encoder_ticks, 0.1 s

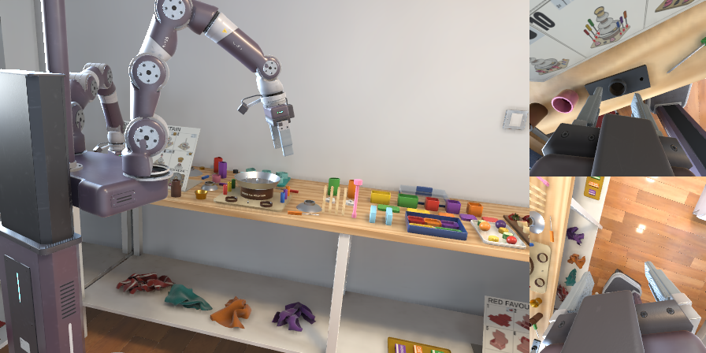R joints 46 3 7 115 0 40 0, 321 -452 1131, 19 -19 -96, -71 -70 0, 94. L joints 33 55 10 84 0 32 -51, 447 436 850, -1 0 -100, -32 -95 1, 54. Torso joints 737. Base. Camera -665 -997 1337, 83 50 -25, 53 -84 6
2566,2078,2122,3355,2053,2508,2045,94,2419,2677,2157,2999,2045,2412,1469,54,737,0,0,2048

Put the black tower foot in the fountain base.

2566,2078,2122,3355,2053,2508,2046,94,2416,2689,2156,2987,2045,2413,1472,54,737,0,0,2048
